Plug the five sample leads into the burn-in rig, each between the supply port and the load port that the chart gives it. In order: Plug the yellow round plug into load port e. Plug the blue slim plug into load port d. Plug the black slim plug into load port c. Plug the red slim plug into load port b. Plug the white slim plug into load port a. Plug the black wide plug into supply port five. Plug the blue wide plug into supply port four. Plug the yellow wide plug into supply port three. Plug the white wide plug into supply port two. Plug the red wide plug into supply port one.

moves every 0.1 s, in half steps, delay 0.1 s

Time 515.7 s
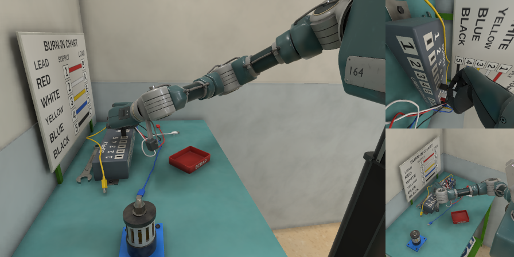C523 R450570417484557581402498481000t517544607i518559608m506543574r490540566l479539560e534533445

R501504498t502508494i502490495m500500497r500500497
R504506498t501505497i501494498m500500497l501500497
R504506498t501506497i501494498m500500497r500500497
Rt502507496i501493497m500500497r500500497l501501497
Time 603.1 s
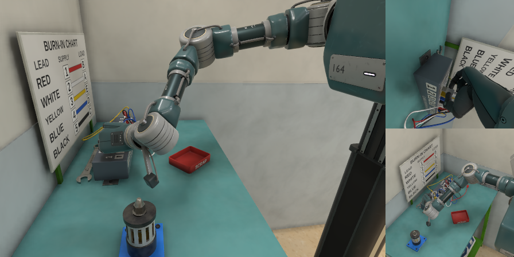C523 R452573394483543589402503480004t518533607i518558609m507545562r490543555l478543550e507506422

hold
hold
Rt502516491i503485491
R501500498t502517490i503484490
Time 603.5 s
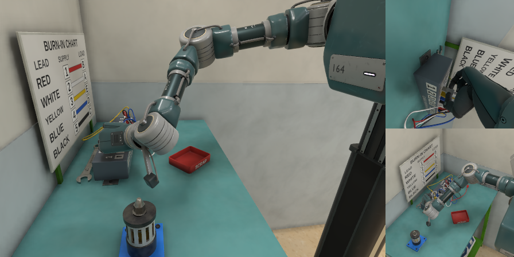C523 R452573394483543589402503480004t518533607i518558609m507545562r490543555l478543550e507506422

hold
R503502497
R505502497i502484490
hold
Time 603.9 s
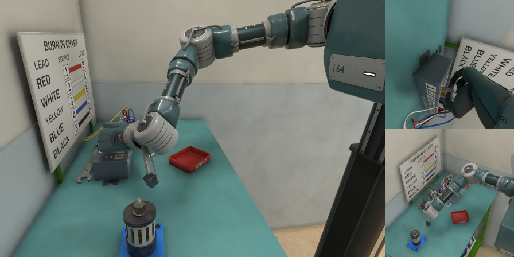C523 R452573394483543589402502480003t517533607i520558609m507545562r490543555l478543550e507506422

R505502497
R503502497
hold
R504500495
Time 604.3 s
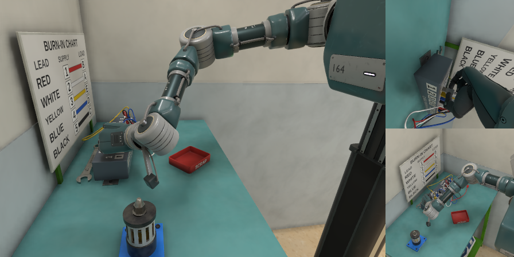C523 R452573393483542589402503480004t517533607i518558609m507545562r490543555l478543550e507506421

hold
hold
hold
R505500497
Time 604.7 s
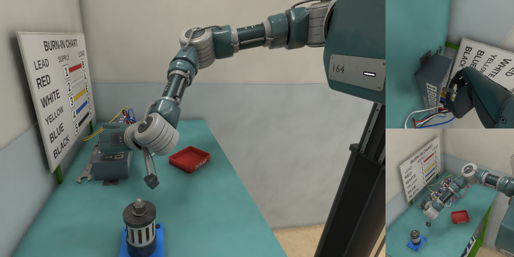C523 R452573393483543589402503480004t517533607i518558609m507545562r490543555l478543550e507506421

Re498496493
R503500497
hold
hold
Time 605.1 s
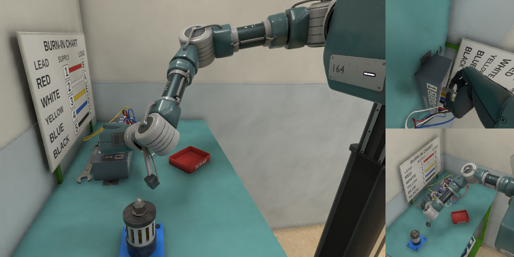C523 R453573393483542589402503480004t517533607i518558609m507545562r490543555l478543550e507506421

hold
hold
R500500497
hold
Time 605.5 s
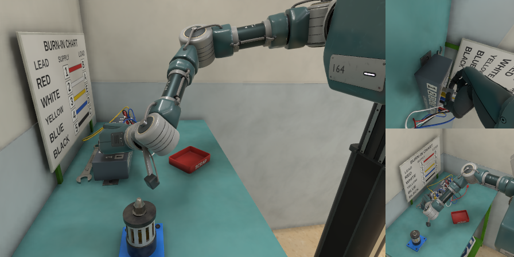C523 R453573393483543589402503480004t517533607i518558609m507545562r490543555l478543550e507506421

R498502499
hold
hold
Rt505517489
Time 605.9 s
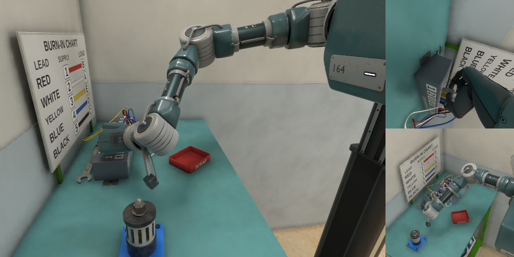C523 R452573393483543589402503480004t516533607i518559609m507545562r490543555l478543550e507506420

hold
hold
R501500498t504516491i503485490
R501498498498500499500t504515491i503486491
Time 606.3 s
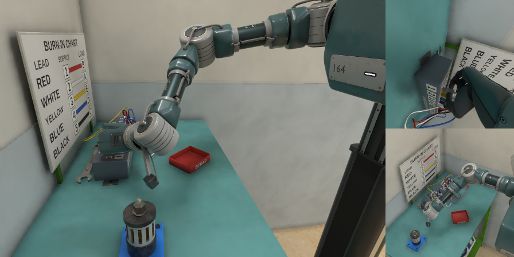C523 R452573393483543589402503480004t517533607i518559609m507545562r490543555l478543550e507506420

R502494501489500501500t504514492
R502490504476500504500i503487492
R501490506466500503500t503513492
R502492507465502502500t501509495i501491495
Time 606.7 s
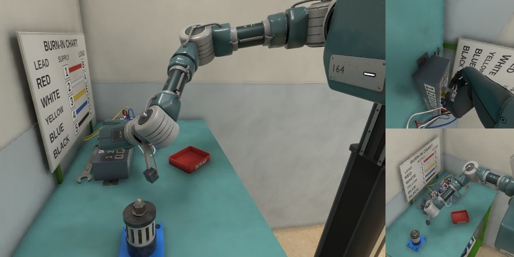C523 R452573393483552583402500480004t519533607i520558609m507545562r490543555l478543550e507505425

R501496506465502502500t501506497i499494496
R502498504466502500500i499494496
R502498504473500498500i501494497e509492539
R502498501481500497500
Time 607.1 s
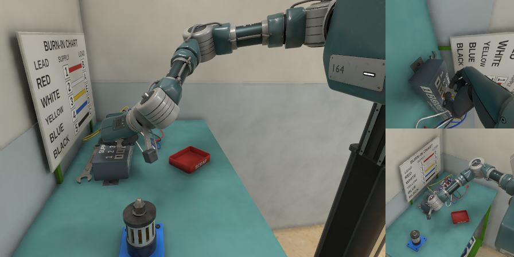C523 R452573394484572568402495481004t519533607i519559609m507545562r490543555l478543550e509504436

R501498498490500499500
hold
hold
R503500500503496497500
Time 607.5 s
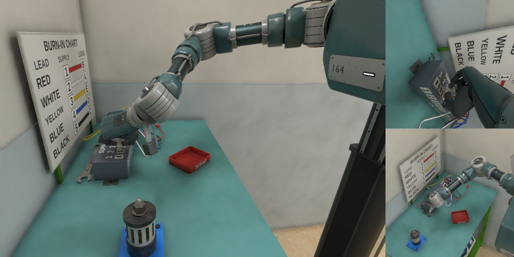C523 R452573394484576563402495482004t519533607i518559609m507545562r490543555l478543550e510502439

R503500500504494493500
R503500500502492491500
R503500500501494493500
hold
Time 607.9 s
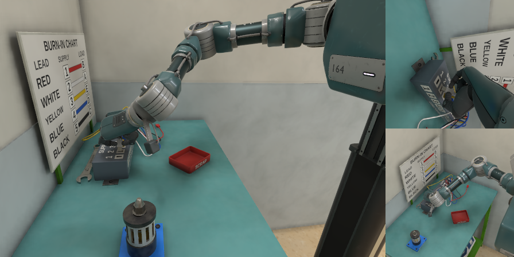C523 R452574394485576564403500477004t519533607i518559609m507545562r490543555l478543550e510502440

hold
hold
R502500501
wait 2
R503502500
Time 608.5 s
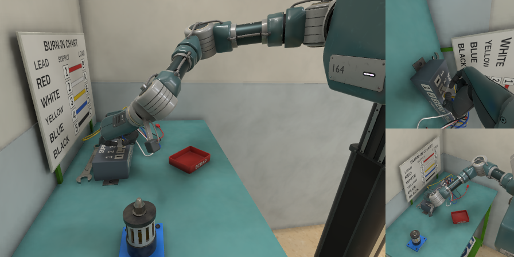C523 R452574395486576564403501477004t519533607i518559609m507545562r490543555l478543550e510502441

hold
R504504498t500506497i501493497
Rt500507496i501492496
R503504497t500509495i502491495
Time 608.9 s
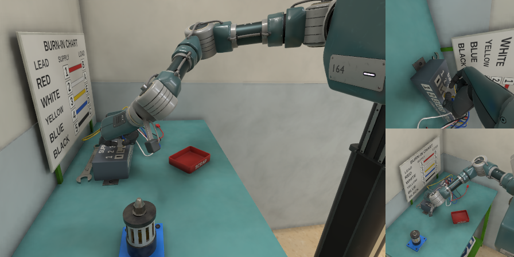C523 R452574395485576564403501477004t519533607i518559609m507545562r490543555l478543550e511502441

R501504498t500510495i502490495
Rt500511494i502489494
Rt501512494i502488493
hold
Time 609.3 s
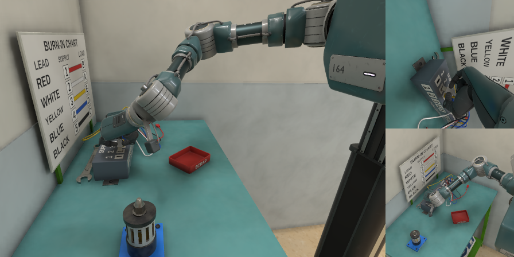C523 R452574395485576564403501477004t518533607i518559609m507545562r490543555l478543550e511502440

hold
R504502498
R504498498
hold
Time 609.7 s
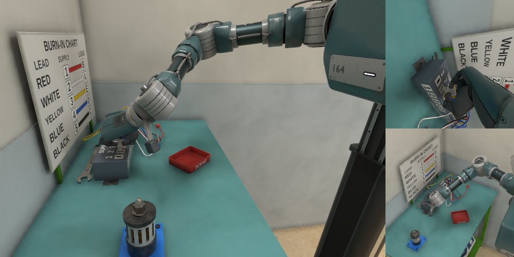C523 R452574395485576564403501477004t518533607i518559609m507545562r490543555l478543550e511502440

R503496497
Rt501509495i502491495
Rt500506497i501494497
R504498498
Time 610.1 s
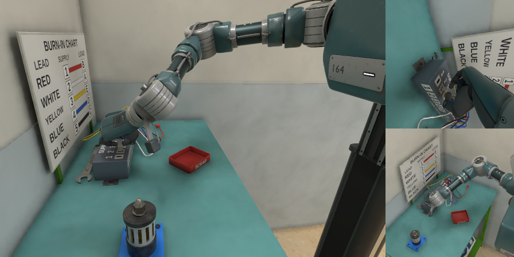C523 R452574394486576564403501477004t518533607i518559609m507545562r490543555l478543550e510502440

hold
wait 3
R501500498
hold
R503502497
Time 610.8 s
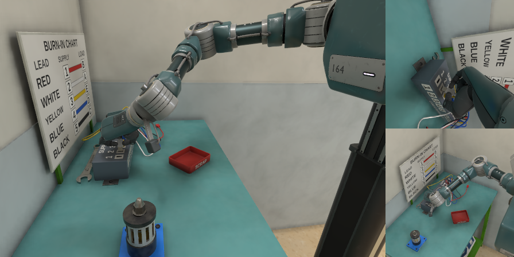C523 R453574394486576564403501477004t518533607i518559609m507545562r490543555l478543550e510502440

hold
hold
R501500498
hold
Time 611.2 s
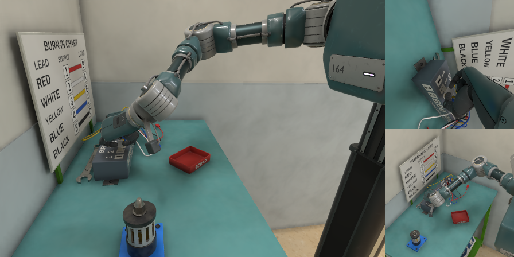C523 R453574394486576564403501477004t518533607i518559609m507545562r490543555l478543550e510502440

R503500500
hold
hold
R503502500502498501500i501493496
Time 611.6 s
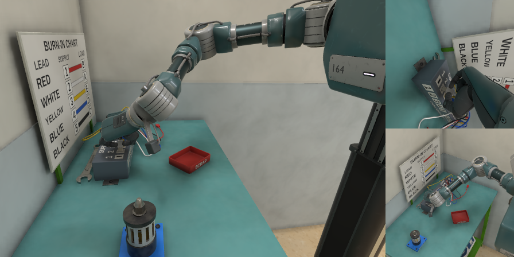C523 R453574394486576564403501477004t518533607i518559609m507545562r490543555l478543550e510502440

R503502500502498504500
R503502497506500505500t500507496i501492496
R504502495513500503500t501508495i502491495
R502502494517500504500t501510495i502490494
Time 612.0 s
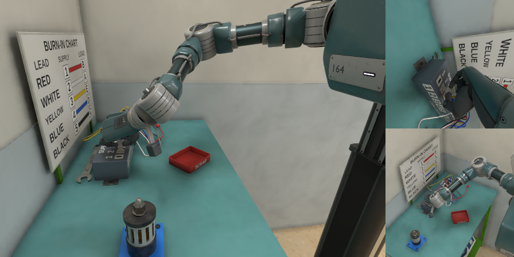C523 R453574394483572567403499476004t518533607i518559609m507545562r490543555l478543550e510503439

R502502494520500504500i502488494
R505502494520500504500t501512494i502487493
R505502494522500502500t502513493i503486492e491502461
R504502493522500502500
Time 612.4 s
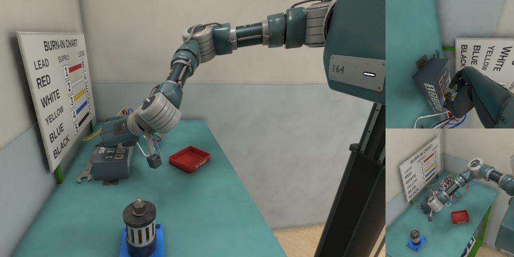C523 R453574394481562577403500476004t518533607i518559609m507545562r490543555l478543550e508504432

R504502493522500502500
R505504494520500504500t501513493
R504504495517500504500
R504504495514500502500
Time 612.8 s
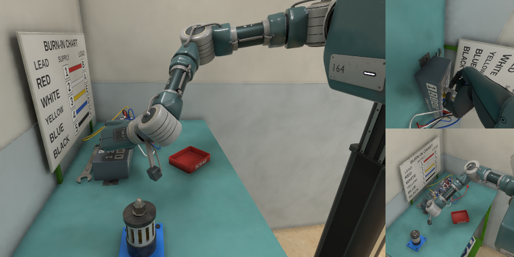C523 R453574393480551584403501477004t518533607i518559609m507545562r490543555l478543550e508505427

R504504495510498501500
hold
hold
R506504499t502515492i503485491
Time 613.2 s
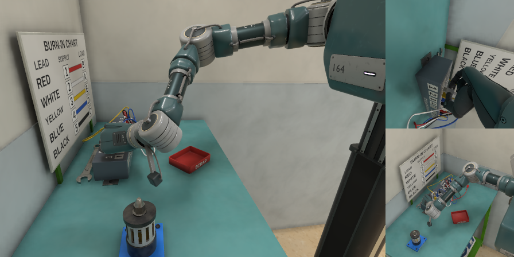C523 R453574393479546586403501476004t517533607i518559609m507545562r490543555l478543550e507505424

R506506499t502516491i503484490
R506508499
R507510498i503483489
R507510498
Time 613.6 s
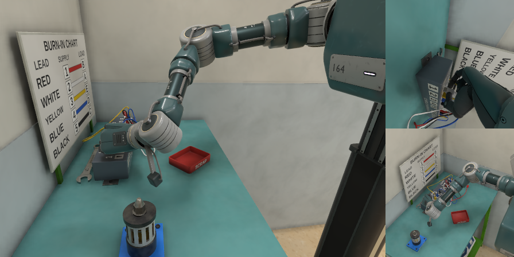C523 R452574393479546586403501476004t517533606i520559609m507545562r490543555l478543550e507506424

R507510501
hold
hold
hold
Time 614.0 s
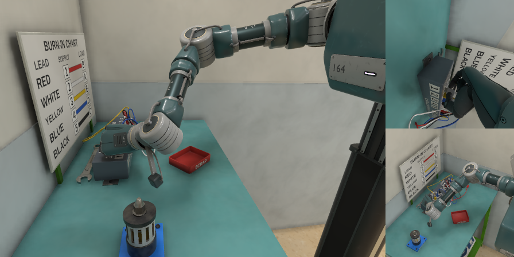C523 R453575393479546586403501476004t516533607i518559609m507545562r490543555l478543550e508506424

R504504501t502508496i502491495
R504502501t501500500i500499500
Rt500499500i500501500
R504500501t500498500i500502500
R505492504t500497501i500503500
R503482505t500497500i500503500
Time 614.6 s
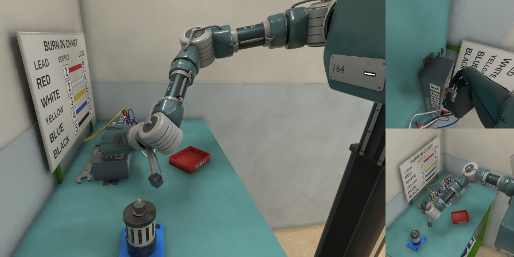C523 R453575393479546586403502476005t516532607i518560609m507545562r490543555l478543550e508506424

R503472505t500499500
R502470504i499501500
R502478501
Rm500500501r500499501l500499501
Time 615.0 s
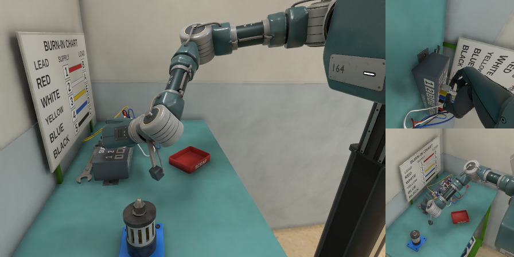C523 R453570395479546586403502476009t516530607i518564609m507545562r490543555l478543550e507503427

Ri500500499m500499505r500498504l501498504
Rt501501500m500499506r500497505l501497504
Rt501503500i501495499m500499510r500498509l501498508
Rt501505500i501494500
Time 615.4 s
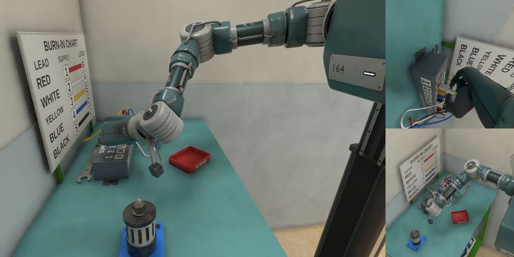C523 R453569395479546586403502476008t517530607i518564608m507544567r490541559l478540554e507503427

hold
Ri500494500
Ri501494500
Rt500502499i501494499
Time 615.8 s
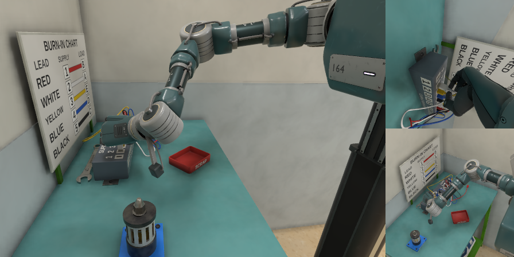C523 R453569395479546586403502476000t518535607i518556609m507543574r490540566l479539560e507503427

Rt500502500i501494499
Rt500503500i501495498
Rt500503500i501495498
Rt500505500
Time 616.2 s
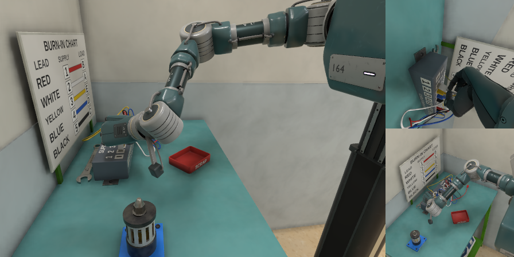C523 R453569395479546586403502476000t517537607i520552609m507544574r490540566l479539560e507503427

Ri500498499
Rt500501499
Rt501506496i501493495m500500499r500501499l500500499
Rt502510493i502489492m500500497r500500497l500500497
